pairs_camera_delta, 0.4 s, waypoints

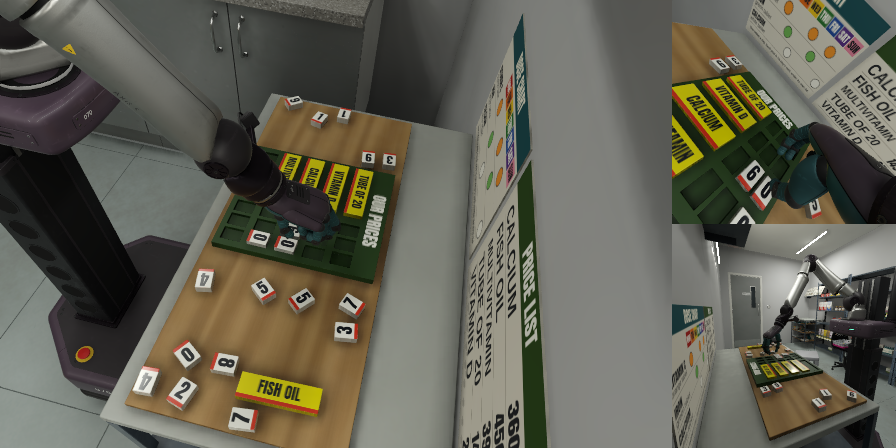R -54 14 763, -9 60 79, 99 -1 12, 35, tips 15 22 124, 23 72 125, 6 73 125, -10 40 66, -22 39 59. Base. Camera 682, 7 -61 -79

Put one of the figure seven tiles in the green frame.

position x=+50 y=+56 z=-43 rotation rx=+2.2 ry=-17.4 rz=-24.4 grip=+1 thumb thumb_x=+0 thumb_y=+0 thumb_z=+0 index index_x=+0 index_y=+1 index_z=+0 middle middle_x=+0 middle_y=+0 middle_z=+0 ring ring_x=+0 ring_y=+0 ring_z=+0 little little_x=+0 little_y=+0 little_z=+0 | base forward=+0 left=+1 turn_left=+0.0
